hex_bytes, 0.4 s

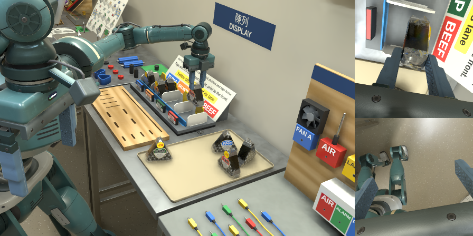R -167 312 399, 0 100 0, -27 0 -96, 110. L 111 561 1228, 0 100 0, 88 0 48, 35. Base. Camera 725, 3 50 86, 100 -7 0

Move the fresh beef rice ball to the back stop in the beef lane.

8008008008008008000008077FD9A4800800800B59800800800
